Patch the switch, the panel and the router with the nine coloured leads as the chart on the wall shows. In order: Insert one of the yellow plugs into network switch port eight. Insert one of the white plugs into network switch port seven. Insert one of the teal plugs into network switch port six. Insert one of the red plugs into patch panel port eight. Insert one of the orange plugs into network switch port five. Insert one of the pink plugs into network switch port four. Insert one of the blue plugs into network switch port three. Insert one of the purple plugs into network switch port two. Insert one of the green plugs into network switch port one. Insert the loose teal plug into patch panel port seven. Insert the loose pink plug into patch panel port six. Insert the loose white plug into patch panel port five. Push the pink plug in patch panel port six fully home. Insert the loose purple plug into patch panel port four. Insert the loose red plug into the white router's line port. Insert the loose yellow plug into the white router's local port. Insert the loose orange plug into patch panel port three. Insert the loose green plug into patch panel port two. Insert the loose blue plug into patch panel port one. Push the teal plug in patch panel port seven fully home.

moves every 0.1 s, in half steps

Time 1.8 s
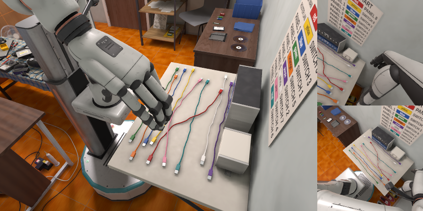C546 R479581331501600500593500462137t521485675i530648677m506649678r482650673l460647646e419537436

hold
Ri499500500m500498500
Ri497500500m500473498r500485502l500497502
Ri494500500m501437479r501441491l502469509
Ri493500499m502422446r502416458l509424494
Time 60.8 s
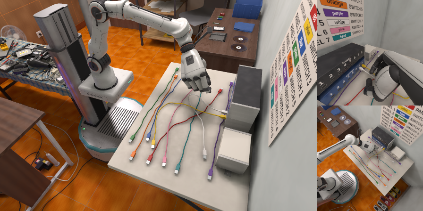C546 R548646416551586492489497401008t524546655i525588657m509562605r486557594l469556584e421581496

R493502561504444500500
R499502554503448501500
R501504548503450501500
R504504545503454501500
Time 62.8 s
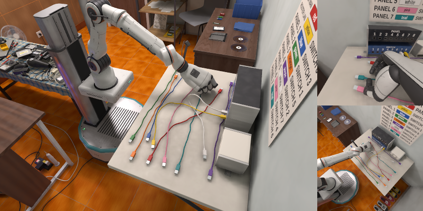C546 R553670449535585539574500433008t524546655i525588657m509562605r486557594l469556584e420581492

R516508528
R516502528
R509498520
hold
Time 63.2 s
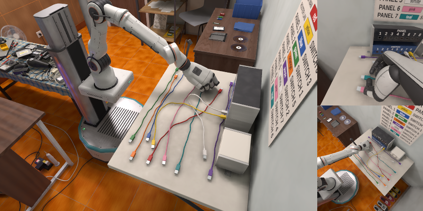C546 R556671453535586538574500433008t524546654i525588657m509562605r486557594l469556584e421581493

R496496495
R490496489500498500500t500499500
R491496491
hold
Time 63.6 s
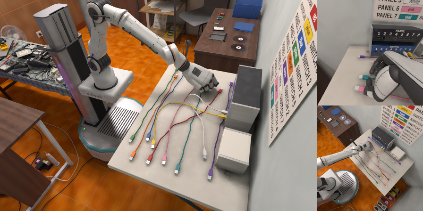C546 R555671452534586539575500434008t524545654i525588657m509562605r486557594l469556584e421581492

hold
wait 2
R499498503498500496500t500501500i500499500
R503500505495500494500t501506498i501494497m500500497r500501498l501500498
R503504507492500493500t500502500i500498499m500501500r500501500l501500500
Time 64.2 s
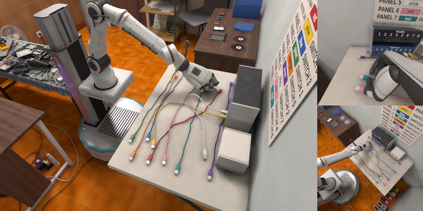C546 R556671453537586537575496434004t525548654i526585655m509562604r486557593l470556584e420581493

R503506507495500494500t501506498i501494497m500500497r500501498l501500498
R501506506497500495500t499498501i499501501m500500502r500500501l500500501
Rt500503499i500496499m500500498r500500498l500500499
Rt499497502i499502502m500500502r500499501l500500502
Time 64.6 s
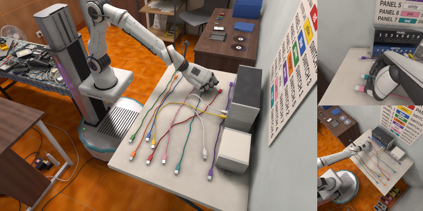C546 R556671453539585535575493434001t525551653i526583655m509562603r486557592l470556583e420581493

Rt499497502r500500501
Rt498496502
R498504501501500502500t498496502
R498504501503500505500t498496502
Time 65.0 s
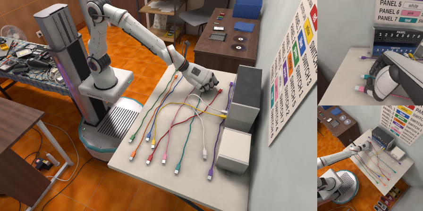C546 R556672453538585536575494434003t525549654i525586657m509561605r486557594l470556585e420581493

R498502501506500508500t498496502
R499502503509500509500
R500500500509500509500
R497500499506500508500
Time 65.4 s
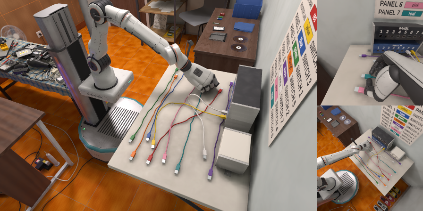C546 R556672454532585541575504434006t523546656i525586657m509561605r486557594l470556585e423582492

R497498499505500506500
Rt501501499
Rt501502499
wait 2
Rt500505500i500495500
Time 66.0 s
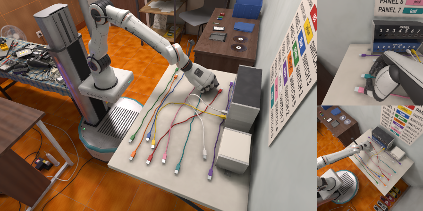C546 R556672454530585543575507434005t524547655i525586657m509561605r486557594l470556585e424583491

hold
Ri501495500
Rt500500499i500498499
Rt501505497i501494496m500500498r500500497l500500497
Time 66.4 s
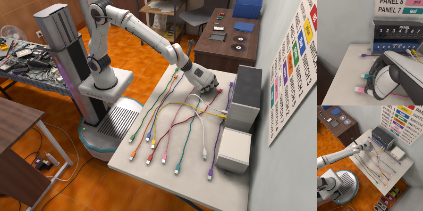C546 R556672454530585543575507434000t524550655i526583657m509561605r486557594l470556585e424583491

Rt502510495i502489494m500500495r500500496l501500496
Rt502513494i502488494r500500496
R497496499i502488494m500500495r500500496l501501496
R497490499t501513494i502488494m500500496r500500496
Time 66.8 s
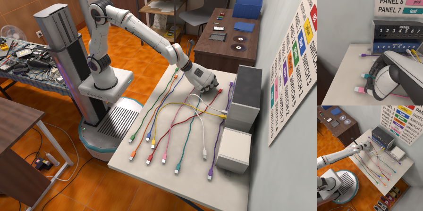C546 R556672454530585543575507434000t525551654i526581656m509561600r486557589l470556581e424583491

R500484500m500500496r500501496l501501497
R500478500m500500496r500501496l500501497
R498472501m500500496r500501496l500501497
R498468501m500500496r499501496l500501497
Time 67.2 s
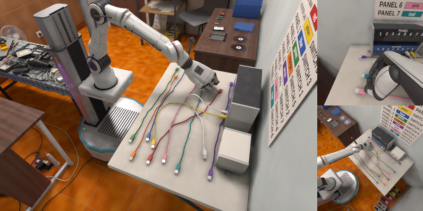C546 R556668454530585543575507434000t525552654i526581656m509562594r486558584l470558576e422582492

R498470501m500501496r499501496l500501497
R498478501
R497488499m500502498r500502498l500501498
hold
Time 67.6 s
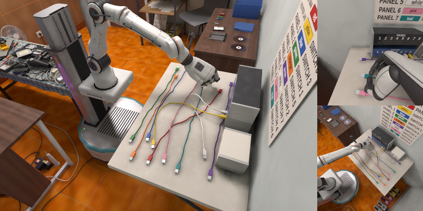C546 R556663454530585543575507434000t525552654i526581656m509563590r486559580l469559573e421582492

hold
R498498501m500501499r499502499
hold
R497498499500506500500
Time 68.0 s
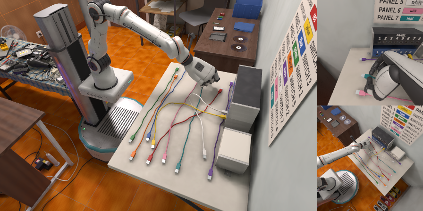C546 R556663454530585543575507434000t525552654i526581656m509564589r485561579l469560573e421582492

R496496495497514499500
R493494494497522499500
R489496492498528501500
R490494489497532499500
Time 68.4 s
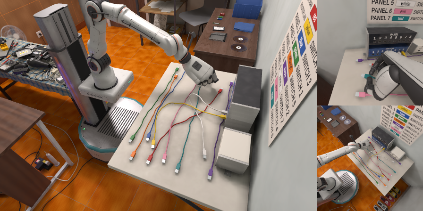C546 R555663452535586538566506425000t525552654i526581656m509564589r485561579l469560573e418580495

R492494488496534500500
R490494489496534502500
R490494487496534502500
R491494486496534502500
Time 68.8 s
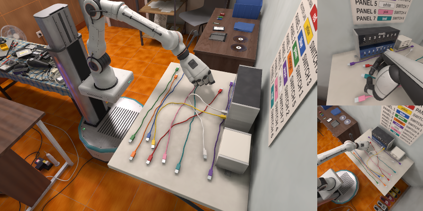C546 R554662448544586525542505409000t525552654i526581656m509564589r485561579l469560573e416579498

R490494485496536502500
R490494485495536503500
R490494483495538503500
R491494480496538502500
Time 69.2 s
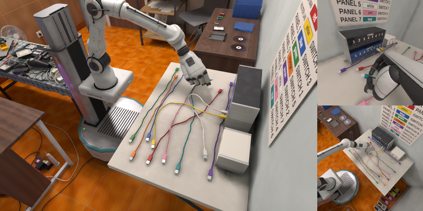C546 R552661444548587511516503401000t525552654i526581656m509564589r485561579l469560573e417579500

R490492478496538502500
R490494478496538502500
R489496477497538504500
R489496472497538504500
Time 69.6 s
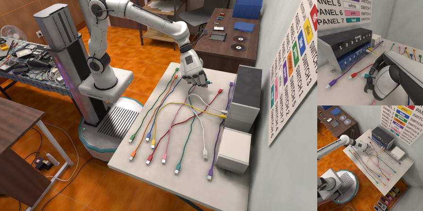C546 R550660438548587495487501401000t525552654i526581656m509564589r485561579l469560573e422580500

R488496470497538504500
R488498466497538504500
R485498454497538504500
R482498438497538504500
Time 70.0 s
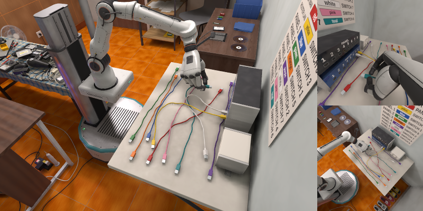C546 R547659430543588481460499408000t525552654i526581656m509564589r485561579l469560573e431584499

R482500420499536503500
R487506407499532503500
R511516411499514503500
R536520423498498501500t500512494i503487493
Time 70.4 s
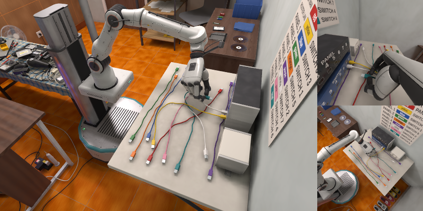C546 R545660413537589472442498418000t525552654i526581656m509564589r485561579l469560573e441592491

R550516447497494499500
R554510464499494498500
R545506479
R532504487
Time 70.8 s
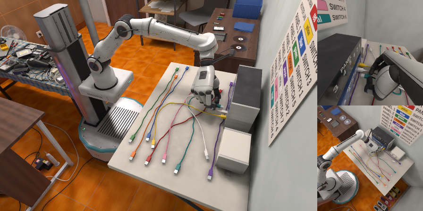C546 R557664401537589474445498416000t525552654i527581656m509564589r485561579l469560573e451602485

R515500495
hold
hold
hold
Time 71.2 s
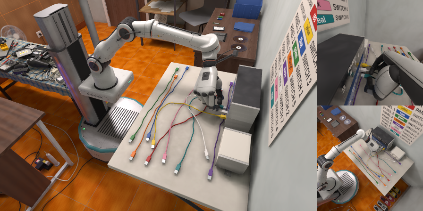C546 R559664401538589474445498416000t525552654i527581656m509564589r485561579l469560573e453604485

R504496500502502504500
R506496499505504506500
R506498499
hold
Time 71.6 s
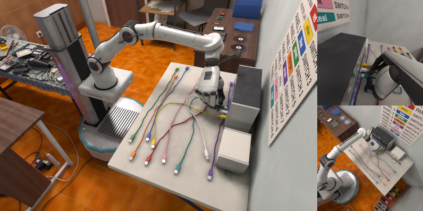C546 R561664401535590475444499417000t525552654i527581656m509564589r485561579l469560573e456608484

R500498500
hold
hold
Rt501513494
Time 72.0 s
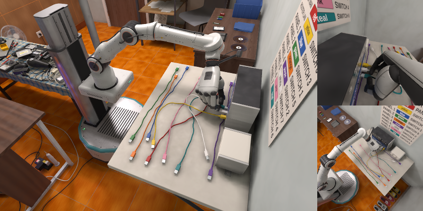C546 R561664401535590475444499417000t525552654i527581656m509564589r485561579l469560573e457608483

hold
hold
R499496498503500501500
R501496497504498500500
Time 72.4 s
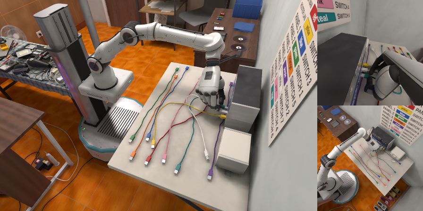C546 R561664401534591476444499417000t525552654i527581656m509564589r485561579l469560573e457609483

R501498497
hold
R502498499
R504498498
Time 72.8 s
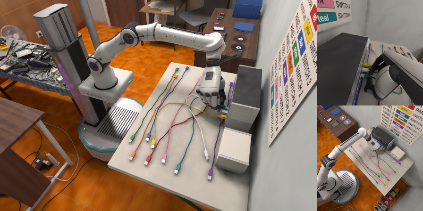C546 R562664400535591477445500417000t525552654i527581656m509564589r485561579l469560573e457609483

R504498498
R504498498
R504498498499500498500
R505498497
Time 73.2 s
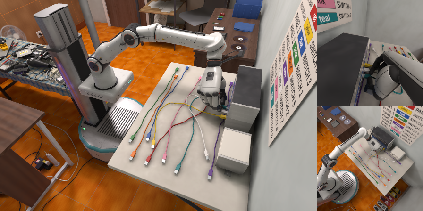C546 R563664400535591477445500417000t524552654i527581656m509564589r485561579l469560573e458611482

R505498497
R505500497
R504500498499500498500
R498498501500500500500
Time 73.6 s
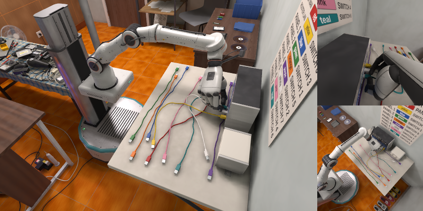C546 R563664400536590476444500417000t524552654i527581656m509564589r485561579l469560573e459612482

R497500499
hold
hold
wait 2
Rt502512495i501488494
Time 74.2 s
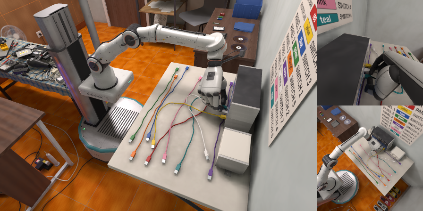C546 R563664400535591477444500417000t524552654i527581656m509564589r485561579l469560573e459612482

Rt501505498i500495498
Rt500499500i501500500
Ri501501500
Rt500498500i500502500
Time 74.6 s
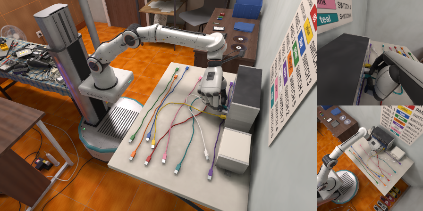C546 R563664400535591477444500417002t524550654i527582656m509564589r485561579l469560573e459611482

Rt500498500i500503500
hold
Ri500503501
Rt500499500
